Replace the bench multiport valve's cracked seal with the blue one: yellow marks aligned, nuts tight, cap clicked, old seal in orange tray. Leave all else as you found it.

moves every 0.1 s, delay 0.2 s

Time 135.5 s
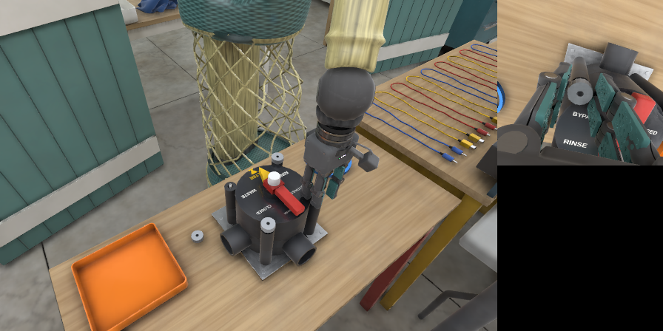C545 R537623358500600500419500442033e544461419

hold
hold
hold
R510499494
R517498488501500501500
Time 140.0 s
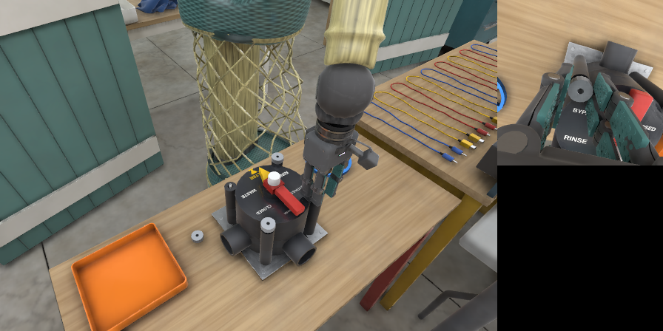C545 R537622359500600500418500442025e544460420

R500500500500487500500
R500500500500466500500
R499500500500451500490
R499500500500446500500e469494489
R500499501500458501500
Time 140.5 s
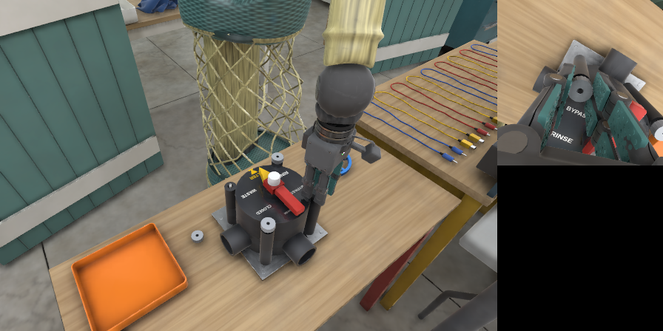C545 R537622359500600500442500419025e540459418

R500497501500480501500
R500496501
hold
R500499500500500500500
hold
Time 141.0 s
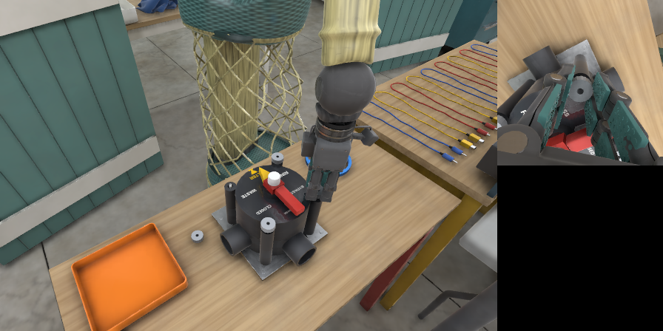C545 R537621359500600500486500401024e530457415

hold
hold
R500489501
R499478500
R496473495500502500500
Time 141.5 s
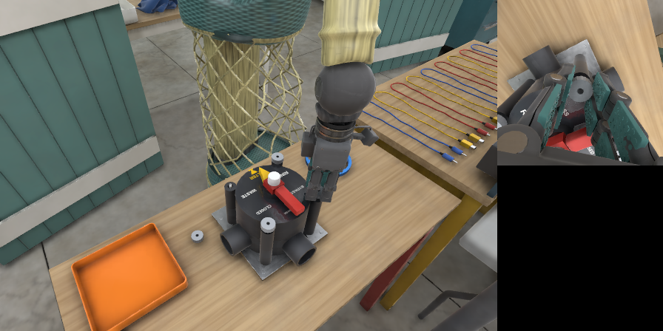C545 R537621359500600500487500401024e530457415

R491476487500504500500
R484485472500508500500
R476495459500512500500
R472505453500515500500
R471510453500516500500
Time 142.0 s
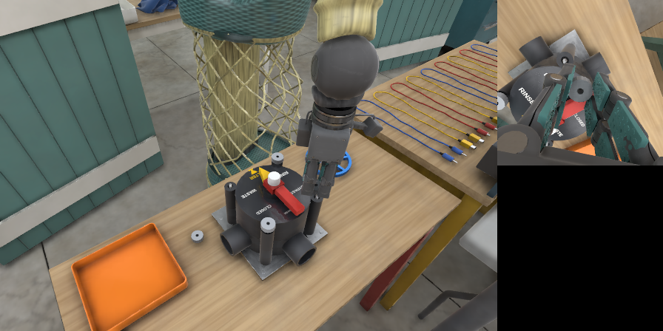C545 R533610352500600500480500402024e527452418

R473516456499517500500e497532474
R474522457499518500500
R476529460499518500500
R477535463499518500500
R481542468499518500500
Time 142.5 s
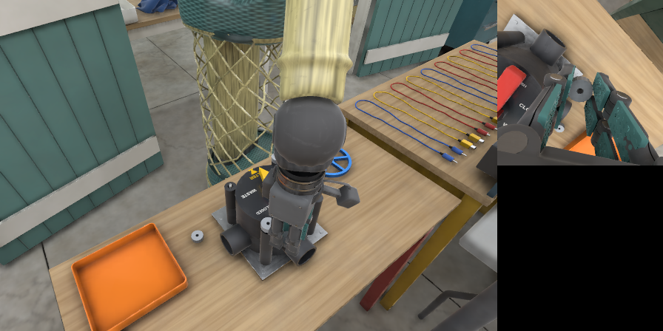C545 R517618325500600501448501414024e523467405

R485546474499517500500
R489550481499516500500e502549480
R492551487498514500500
R496545494499511500500
R499534499499507500500
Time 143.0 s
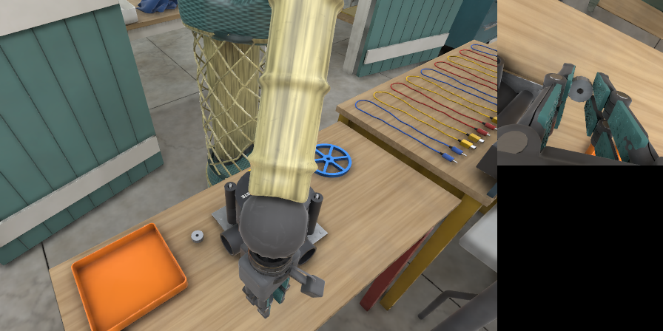C545 R508642310500600501424501435024e522493391

R501523501499504500500
R501513501499501500520
R501505501
hold
hold
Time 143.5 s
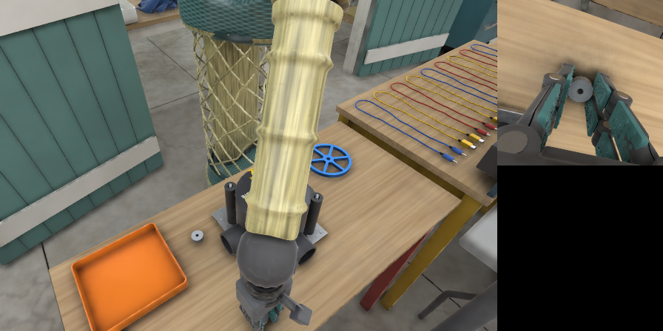C545 R506657309499600500418500442026e522508386

hold
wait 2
R500489501
R500476501500502500500
R501461503500508499500e506471510
R501452506500514500500
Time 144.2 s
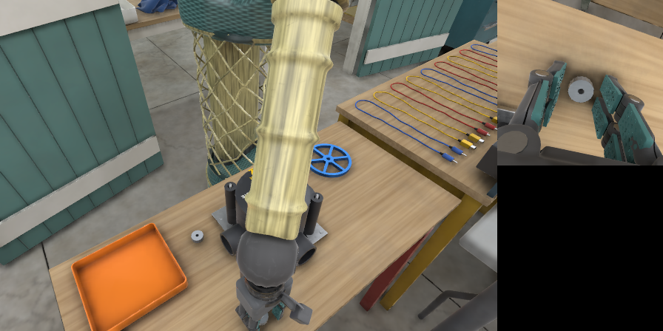C545 R507656309500600500419500442045e522507386

R502451509500517500500
R502455513500518500500
R501460516500519500500
R502464518501519500500
R503467521501519501500e521474522
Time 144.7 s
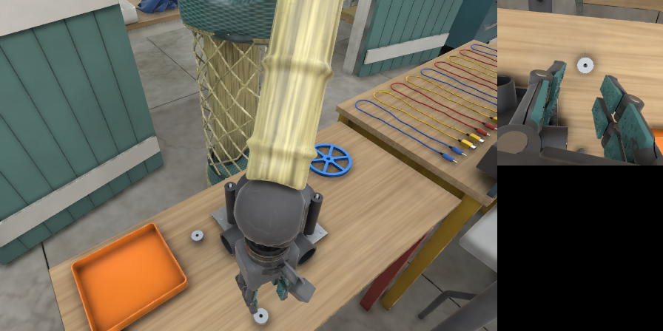C545 R507633312501600500407500464045e526488394

R504468525500519501500e523475523
R504471531500519500500e521473525
R504475535501518500500
R504485538501516500500
R505497536501514500500
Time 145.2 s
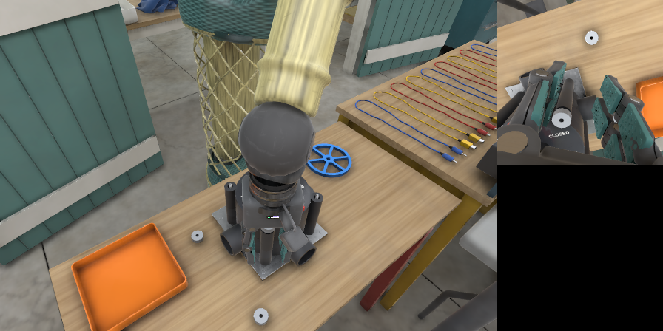C545 R509615325500600499400500499045e536472406

R503513525501509500500
R501525511500505500500
R499528503
R500522500e502515490
R501511500e504510495
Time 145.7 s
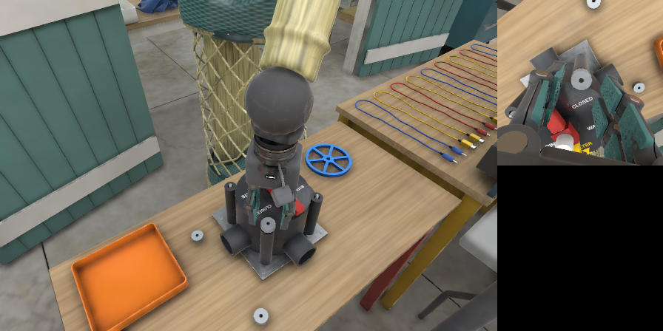C545 R510616339500600499402500520045e540467412

Re501504498
hold
R499499501500500500472
hold
hold
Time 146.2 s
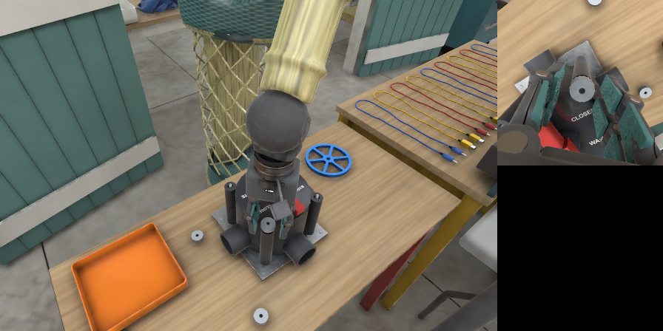C545 R510623339500600500402500521045e541471409

R501499501
hold
hold
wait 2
R501499501500477500500
R501499501500454500500
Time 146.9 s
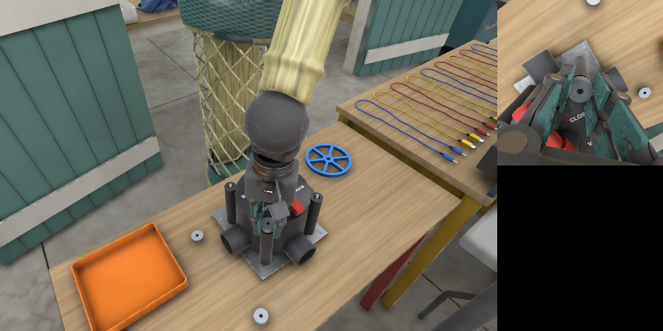C545 R510623339500600500402500521025e541471409

R500499501501445500500
R501499501501449500510
R501499501500468500508
R501499501500488500500
hold
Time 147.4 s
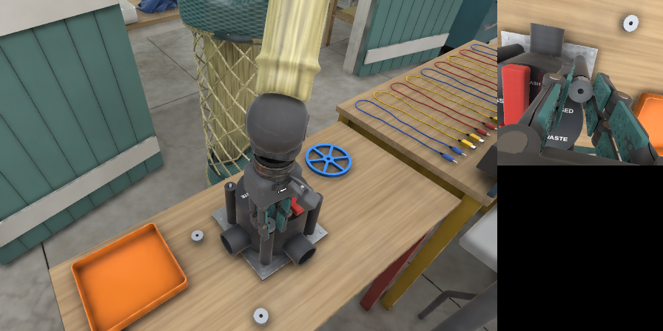C545 R510623339500600500413500451026e527466407

hold
hold
R510499493500500499500e507504500
R518499487
R508500485
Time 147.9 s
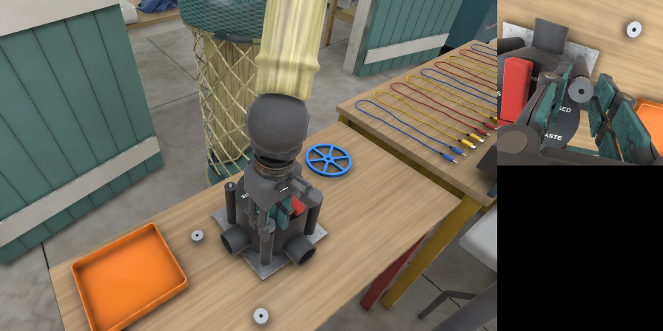C545 R510623339500600500418500443033e524465406

R492499491
R476499512
R471499532
R483499531
R503499517
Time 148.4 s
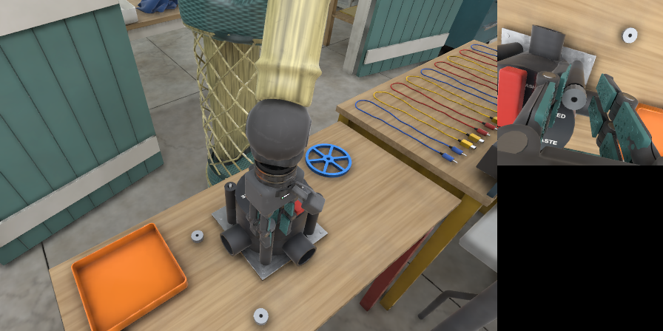C545 R509623338501600500418501442034e524467405

R521499490500500501500e522506502
R528499469e527518496
R517499470
R496499484
R478499511
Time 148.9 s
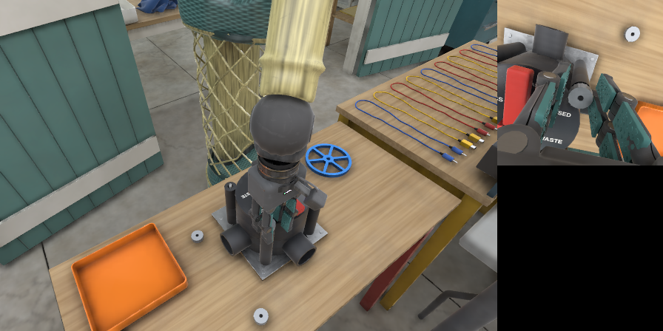C545 R513622336500600500418500443033e526466406

R472499532
R483499531
R503499517
R521499490
R529500470e526518496
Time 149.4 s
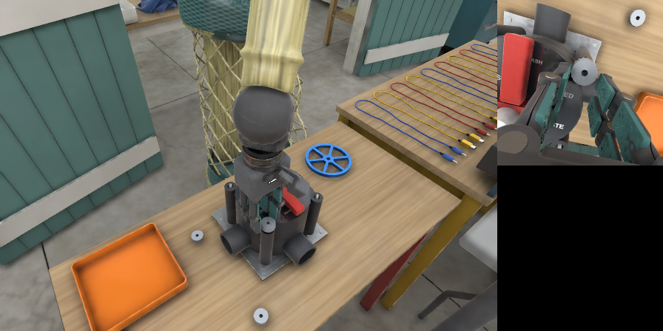C545 R507622344501600500418501443033e520463407

R517499470e515517494
R496499484
R478499511
R471499532
R483499531
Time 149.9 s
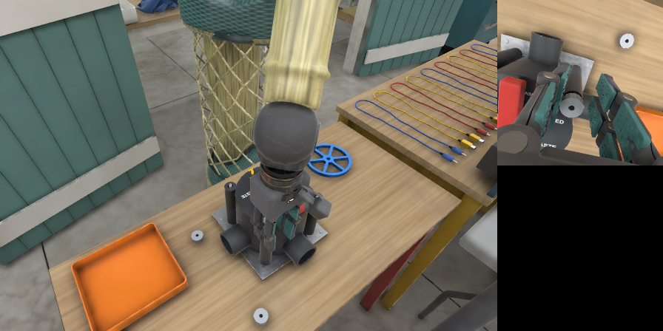C545 R513622334500600500418500443034e526468405

R503499517
R521499490
R528500470e525517496
R517499470e515516493
R496499484e496507493
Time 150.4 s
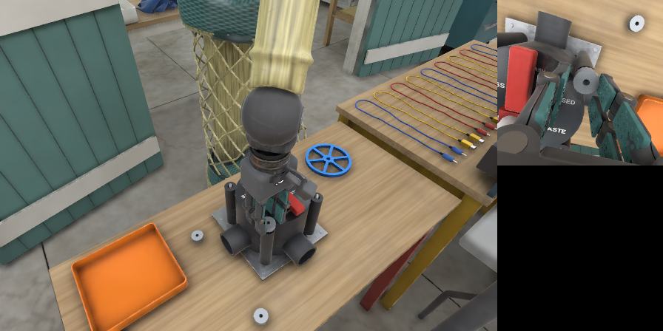C545 R510622340500600500418500443034e523464407

R478499511e481493499
R472499532e477483505
R483499531e488484507
R504500516
R522501489
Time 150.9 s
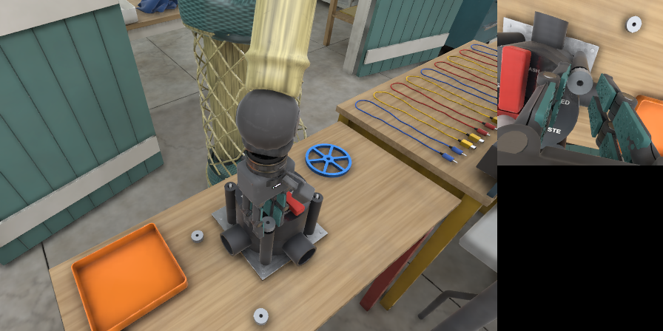C545 R507622342501600500418501443034e521464406

R528500469
R516500471
R497500485
R487499505
R489499519
